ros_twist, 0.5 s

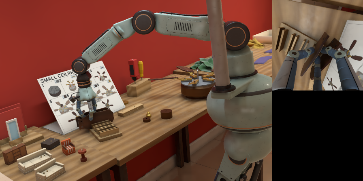R 530 397 78, -1 0 -100, 93 -36 -1, 20, tips 0 -18 147, 15 9 147, -16 9 147. Base. Camera -666 1270 617, 68 -68 -29, -73 -68 -11

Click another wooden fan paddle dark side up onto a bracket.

twist: {linear: {x: 0.000, y: 0.000, z: 0.000}, angular: {x: 0.00, y: 0.00, z: 0.00}}
gripper: {position: 0.000}
thumb: {thumb_x: 0.000, thumb_y: 0.012, thumb_z: -0.001}
index: {index_x: -0.016, index_y: -0.009, index_z: 0.000}
middle: {middle_x: 0.016, middle_y: -0.007, middle_z: 0.001}
cmd_vel: {linear: {x: 0.000, y: 0.000}, angular: {z: 0.000}}
